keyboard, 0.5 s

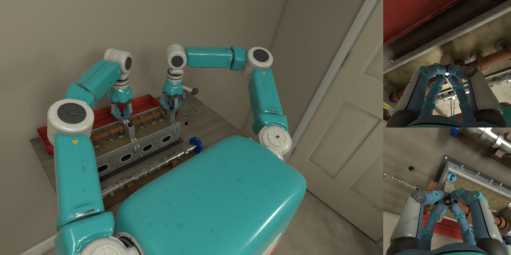R -9 566 794, 0 100 0, -94 0 -33, 21, tips 0 -17 123, 17 0 123, 0 17 123, -17 0 123. L -190 567 714, 0 100 0, 51 0 86, 9, tips 0 11 123, 11 0 123, 0 -11 122, -11 0 122. Base. Camera 732, 8 64 76, 99 -12 0

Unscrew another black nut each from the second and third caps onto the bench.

R> a1 e60 L> r1 q59 x9
